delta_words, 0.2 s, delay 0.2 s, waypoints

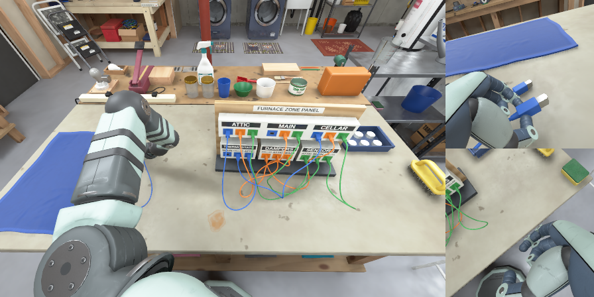R 496 328 98, -78 58 25, 63 72 30, 19, tips 14 17 91, 14 61 92, 5 36 62, -8 34 56. L -360 643 532, -17 82 55, 96 1 28, 4, tips 14 -26 91, 15 -48 92, 5 -38 53, -9 -36 48. Base. Head 31 49. Camera 677, 0 75 66, 100 0 0

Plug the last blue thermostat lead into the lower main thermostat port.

R right 1 open 1t500500500i500500500m500500499r500500499 L right 25 up 28 near 27 cw 1 tipright 7 close 4t502491496i502509495m500500500r500501500 B500500499 E499500
